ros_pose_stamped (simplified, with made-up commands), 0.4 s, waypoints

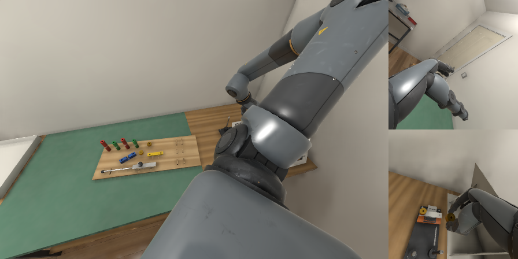R 138 -651 1020, 4 -14 -99, -90 -44 2, 11, tips 16 26 123, 25 61 125, 6 45 64, -14 43 56. L 486 277 1347, 74 -67 -2, -66 -74 11, 96, tips 17 13 122, 29 -106 123, 6 -107 125, -18 -107 121. Base. Head -57 48. Camera 93 -66 1478, 37 -56 -74, -83 -55 0
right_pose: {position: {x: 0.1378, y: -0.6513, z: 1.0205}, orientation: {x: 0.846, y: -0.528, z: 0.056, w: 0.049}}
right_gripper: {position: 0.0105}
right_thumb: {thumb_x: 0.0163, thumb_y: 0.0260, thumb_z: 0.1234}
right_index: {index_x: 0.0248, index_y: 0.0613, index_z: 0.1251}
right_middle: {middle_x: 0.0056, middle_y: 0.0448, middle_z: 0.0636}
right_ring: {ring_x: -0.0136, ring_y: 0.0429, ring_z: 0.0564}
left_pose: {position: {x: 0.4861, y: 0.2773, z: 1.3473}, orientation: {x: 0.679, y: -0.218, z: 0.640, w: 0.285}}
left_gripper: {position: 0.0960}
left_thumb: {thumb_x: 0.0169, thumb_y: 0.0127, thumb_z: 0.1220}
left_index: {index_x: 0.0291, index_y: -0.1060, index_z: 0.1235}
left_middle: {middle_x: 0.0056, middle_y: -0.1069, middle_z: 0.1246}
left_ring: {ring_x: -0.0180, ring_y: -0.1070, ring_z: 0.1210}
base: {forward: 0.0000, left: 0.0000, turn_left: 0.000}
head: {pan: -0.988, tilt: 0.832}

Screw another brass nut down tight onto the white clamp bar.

right_pose: {position: {x: 0.0983, y: -0.6900, z: 0.9782}, orientation: {x: 0.890, y: -0.455, z: 0.003, w: 0.003}}
right_gripper: {position: 0.0000}
right_thumb: {thumb_x: 0.0193, thumb_y: 0.0392, thumb_z: 0.1203}
right_index: {index_x: 0.0238, index_y: 0.0484, index_z: 0.1207}
right_middle: {middle_x: 0.0056, middle_y: 0.0443, middle_z: 0.0638}
right_ring: {ring_x: -0.0134, ring_y: 0.0424, ring_z: 0.0566}
left_pose: {position: {x: 0.4862, y: 0.2769, z: 1.3473}, orientation: {x: 0.679, y: -0.218, z: 0.640, w: 0.285}}
head: {pan: -0.986, tilt: 0.831}
